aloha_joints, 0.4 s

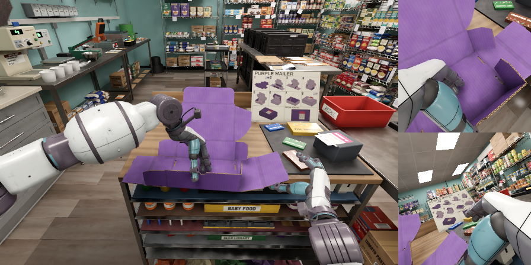R joints 23 16 3 125 -13 -36 82, 717 -300 61, 87 34 -37, 49 -74 46, 119, tips 20 -15 151, 30 130 154, 6 130 154. L joints 100 33 -73 91 84 -76 44, 734 -5 48, -51 -21 -83, -83 35 42, 107, tips 26 10 153, 30 -124 155, 8 -110 154. Torso joints 437. Base. Head 0 31. Camera 222 1 515, 85 0 -52, 0 -100 0
[1.741, 0.568, -1.266, 1.583, 1.464, -1.331, 0.761, 0.90, 0.026, 0.010, 0.153, 0.030, -0.124, 0.155, 0.008, -0.110, 0.154, 0.399, 0.286, 0.048, 2.188, -0.232, -0.623, 1.427, 1.00, 0.020, -0.015, 0.151, 0.030, 0.130, 0.154, 0.006, 0.130, 0.154, 0.437, 0.000, 0.000, 0.000, 0.000, 0.548]

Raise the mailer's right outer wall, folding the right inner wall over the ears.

[1.728, 0.560, -1.271, 1.558, 1.480, -1.334, 0.738, 0.93, 0.022, 0.006, 0.154, 0.030, -0.126, 0.155, 0.006, -0.127, 0.155, 0.535, 0.498, -0.022, 2.201, 0.134, -0.818, 1.423, 1.00, 0.023, -0.013, 0.152, 0.030, 0.130, 0.154, 0.006, 0.131, 0.154, 0.436, 0.000, 0.000, 0.000, 0.000, 0.549]
